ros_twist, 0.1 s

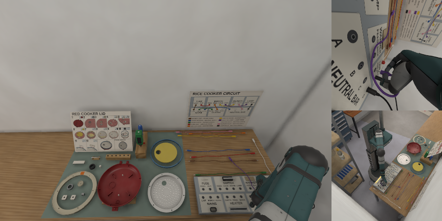R 463 -380 59, 10 -82 -56, 99 12 0, 0, tips 18 35 107, 18 55 110, 7 45 63. Base. Camera 23 182 977, 74 8 -66, 10 -99 0

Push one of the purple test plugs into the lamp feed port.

twist: {linear: {x: -0.004, y: 0.007, z: -0.008}, angular: {x: 0.00, y: 0.00, z: 0.00}}
gripper: {position: 0.000}
thumb: {thumb_x: 0.000, thumb_y: 0.000, thumb_z: 0.000}
index: {index_x: 0.000, index_y: 0.000, index_z: 0.000}
middle: {middle_x: 0.000, middle_y: 0.000, middle_z: 0.000}
cmd_vel: {linear: {x: 0.000, y: 0.000}, angular: {z: 0.00}}
